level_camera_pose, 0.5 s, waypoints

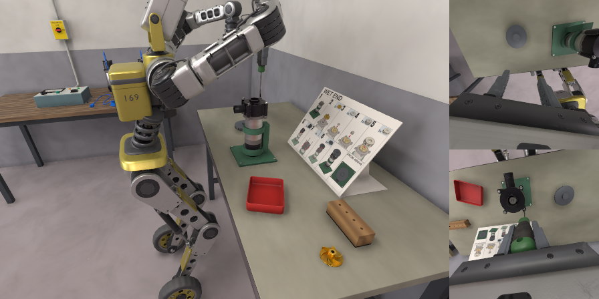R 141 167 989, 0 100 0, -29 0 96, 33. L 35 197 1194, 0 100 0, -14 0 -99, 58. Base. Camera 565, -1 49 87, 100 2 0
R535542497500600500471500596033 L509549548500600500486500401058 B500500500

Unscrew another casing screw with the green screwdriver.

R535540497500600499443501582023
